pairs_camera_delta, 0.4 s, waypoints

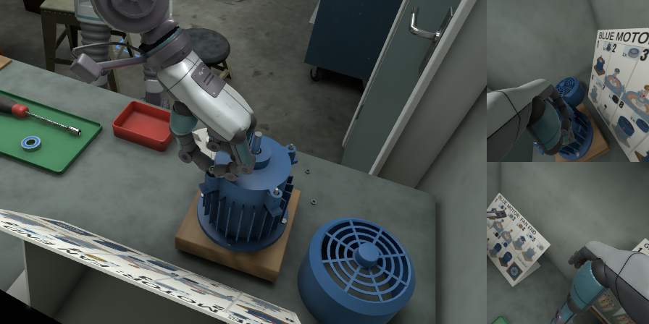R -411 -180 446, -12 67 74, -4 74 -67, 119, tips 21 -14 152, 30 130 154, 6 130 155. L -43 11 580, -7 69 72, -94 -28 17, 0, tips 24 -46 133, 28 -70 136, 9 -55 82. Base. Camera 621, 12 -67 -73

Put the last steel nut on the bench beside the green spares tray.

R: position x=+0 y=+0 z=+0 rotation rx=-0.1 ry=+0.0 rz=+0.0 | L: position x=+1 y=-1 z=+0 rotation rx=+1.4 ry=-4.6 rz=-7.2 thumb thumb_x=+1 thumb_y=-7 thumb_z=-4 index index_x=+1 index_y=+8 index_z=-5 middle middle_x=+0 middle_y=-1 middle_z=-4 | base forward=+0 left=+0 turn_left=+0.0
